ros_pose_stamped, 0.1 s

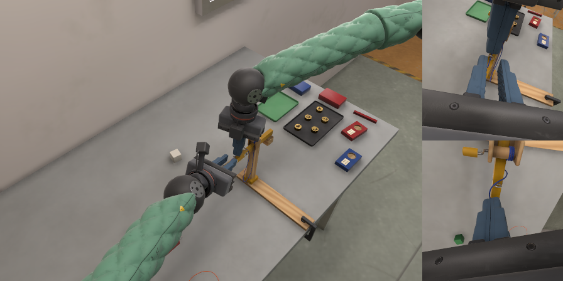R 691 -124 206, -2 10 -99, -96 -27 -1, 0. L 682 -71 215, 13 -90 -40, -99 -15 0, 16. Camera 338 392 939, 44 -50 -74, -76 -66 0
right_pose: {position: {x: 0.6911, y: -0.1235, z: 0.2057}, orientation: {x: -0.795, y: 0.604, z: 0.039, w: 0.034}}
right_gripper: {position: 0.0000}
left_pose: {position: {x: 0.6822, y: -0.0711, z: 0.2153}, orientation: {x: 0.636, y: -0.546, z: 0.413, w: 0.357}}
left_gripper: {position: 0.0158}

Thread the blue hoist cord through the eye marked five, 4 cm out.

right_pose: {position: {x: 0.6908, y: -0.1241, z: 0.2054}, orientation: {x: -0.794, y: 0.604, z: 0.056, w: 0.041}}
left_pose: {position: {x: 0.6860, y: -0.0785, z: 0.2101}, orientation: {x: 0.616, y: -0.570, z: 0.400, w: 0.368}}
left_gripper: {position: 0.0128}
